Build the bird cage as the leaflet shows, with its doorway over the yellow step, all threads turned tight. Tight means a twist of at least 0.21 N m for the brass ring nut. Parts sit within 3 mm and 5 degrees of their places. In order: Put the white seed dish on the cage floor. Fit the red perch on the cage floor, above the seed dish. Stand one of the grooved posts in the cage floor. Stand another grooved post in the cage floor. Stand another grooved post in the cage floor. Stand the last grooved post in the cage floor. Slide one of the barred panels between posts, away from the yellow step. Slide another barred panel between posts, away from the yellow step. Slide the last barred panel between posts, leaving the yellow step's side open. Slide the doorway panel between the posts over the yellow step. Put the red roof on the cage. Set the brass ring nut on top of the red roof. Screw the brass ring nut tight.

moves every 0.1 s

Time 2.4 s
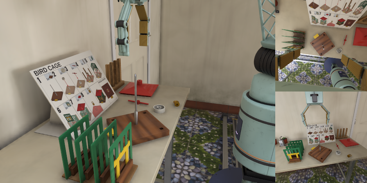C522 R497536437500600500535500594176e602406468

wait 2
R498500501 B500499502
R497500503500501500500 B500497504
R496500504500502500500 B500495507
R496500505500502500500 B500494509
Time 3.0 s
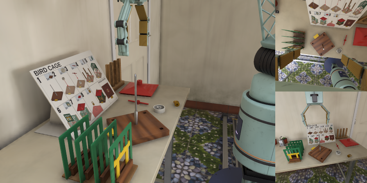C522 R497536437500600500535500593176e602406468

R495500505500502500500 B500493510
R493500506500502500500 B500492512
R492500508500503500500 B500491514
R491501509500503500500 B500490515
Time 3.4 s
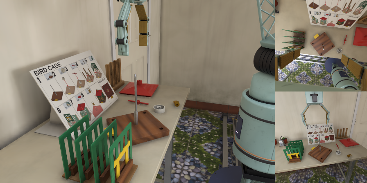C522 R497536437500600500536500593176e601407470

R490500509500503500500 B499489517
R489500510500504500500 B499488519
R489500511500504501500 B499487520
R487501513500504501500 B499486521
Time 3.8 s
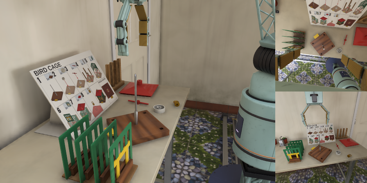C522 R497536437501600500536500593176e601408472

R488499512500504501500 B499486522
R485500513500505500500 B498486522
R486500513500505500500 B498485523
R484501515501505501500 B498484524
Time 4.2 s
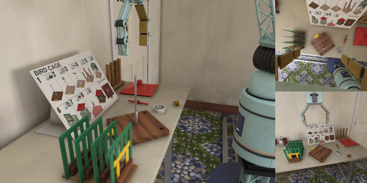C522 R497536437501600500536500593176e600409475

R484500515500504501500 B497485524
R485499514500504500500 B497485524
R485500514500505500500 B497485524
R484501515500505500500 B497485524
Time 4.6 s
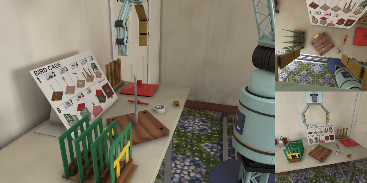C522 R497536437501600500536500593176e600411478

R485500514500504501500 B497486523
R483501515501504501500 B496486523
R485500513500505501500 B496487522
R485499513500504501500 B496487521
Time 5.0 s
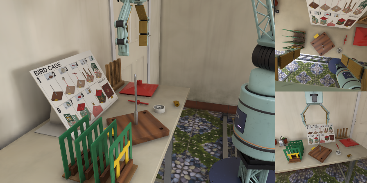C522 R497536437500600500535500593176e599413481

R486500513500504500500 B496488519
R487500512500504500500 B496489518
R487501510500503501500 B497491517
R489500510501503501500 B497491516
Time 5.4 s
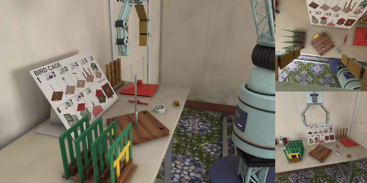C522 R497536437500600500535500594176e599414483

R490500509501503500500 B497492514
R492500508500502500500 B497493512
R492501506 B498495510
R494500505500502501500 B498496508
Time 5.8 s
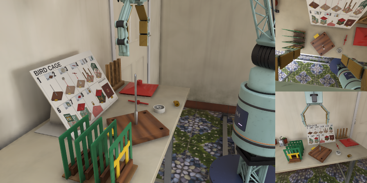C522 R497536436500600500535500594176e599415484

R494500504 B498497506
B499497504
R498500502500500500500
hold
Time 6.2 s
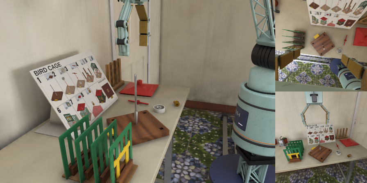C522 R497536437500600500535500594176e599415484

R500500500
hold
hold
R506508505501497498460
R514516510502494496460
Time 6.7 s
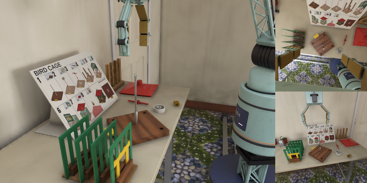C522 R498537437501600501533499594176e599415484

R520525515502490493460
R525530519503488491500
R527535522503487489500
R527537524503486488500
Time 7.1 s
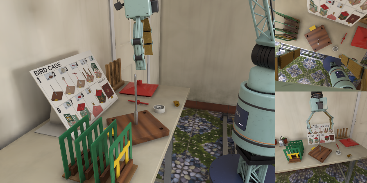C522 R509550445512599505516493598175e596416485

R525538526503486488460
R523538528503486487460
R520538530502485487460
R515538532501485487460
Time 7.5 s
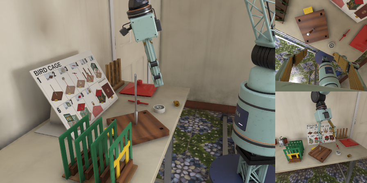C522 R518564455525596511496490599127e588421484

R511538534501486486460
R507538535501487486470
R504538537501487486500
R503537536500488487500
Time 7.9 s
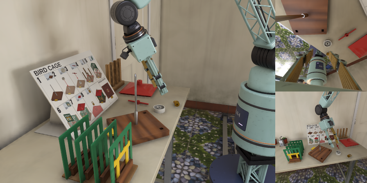C522 R522581470541589517473494596076e572432485

R501537530500490489500
R501534523500492492500
R500528513501495496500
R500520506501498499500
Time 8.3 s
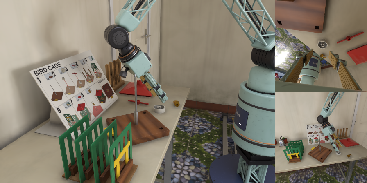C522 R523598483553582522459501591076e558444486

R500511501501499500500
R500505500
R500501499
hold
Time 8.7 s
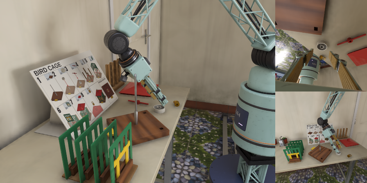C522 R523601483553581524459500591076e556446485

hold
hold
R499510500
R499520499
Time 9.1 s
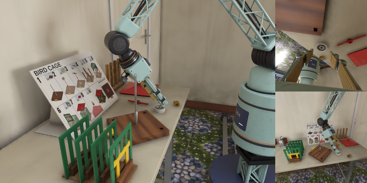C522 R523604483552582524459500591076e556446485

R499524499
R500520500
R500512500
hold
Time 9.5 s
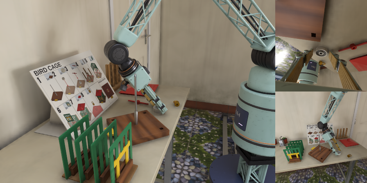C522 R523611483553581524459500591076e551451483

hold
hold
R500500500500500501460
R500500500500500500460
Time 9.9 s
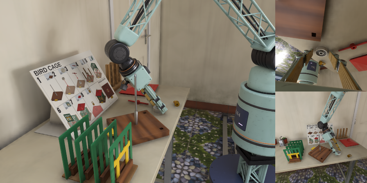C522 R523611483552582524459500591076e552451483

R500500500500500500460
hold
R500500500500500500460
R500500500500500500460
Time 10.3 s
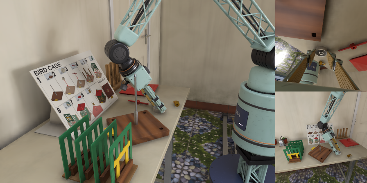C522 R523611483553582524459500591054e551451483

R500498500500500500490
R500488500500500500490
R499476499500501500490
R497464495500503501500
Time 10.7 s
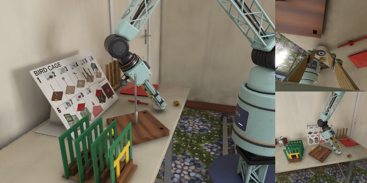C522 R523604482552582523460500592054e554448484

R494456490500505500500
R491451485500507499500
R488450482500509499500
R487450481500510499500
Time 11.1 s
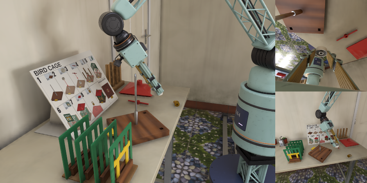C522 R518582476553583517470499595054e562439486

R487450480499510499500
R486451479499511498500
R485452478499511498500
R484455476500511498500
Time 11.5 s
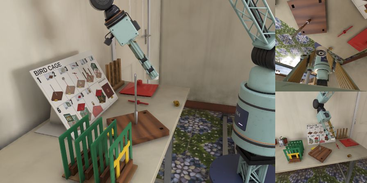C522 R512561466554583509485500599054e567435488

R482457472500511498500
R478464467499512498500
R476471463499512498500
R474483461499511497500
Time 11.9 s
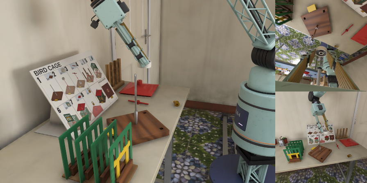C522 R502545452556583500501499600054e564438485

R475493462499509498500
R482505473499507498500
R490510484
R495509493
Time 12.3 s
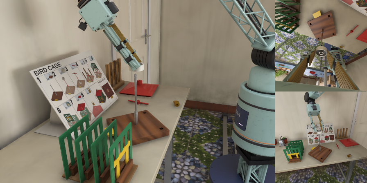C522 R496547442558582496508499600054e556447481

R498505496499502500500
hold
hold
hold
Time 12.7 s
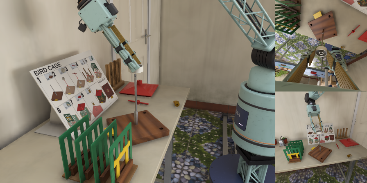C522 R495548441557582494510500599054e556447481

hold
hold
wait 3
R499507500
R498513501
